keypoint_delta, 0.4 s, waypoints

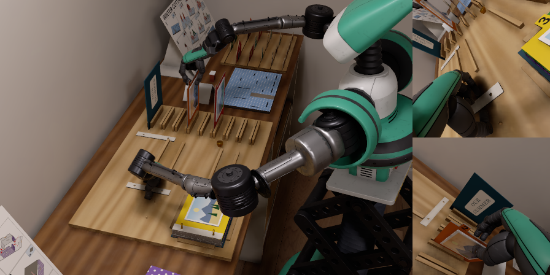R -44 938 1585, -1 100 1, -96 -1 27, 15, tips 15 32 124, 24 61 125, 7 62 126, -10 40 66, -21 39 60. L -160 1111 1215, -16 99 4, -28 0 -96, 19, tips 17 -23 107, 17 -70 108, 6 -43 74, -10 -40 67, -22 -39 60. Base. Camera 1923, 0 60 80, 100 0 0

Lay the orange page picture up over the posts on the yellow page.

R500506500504500498495500501t500500500i500500500r500500500l500500500 L500502500498500496500500505t500500500i500500500m500500500r500500500l500500500 B500500500
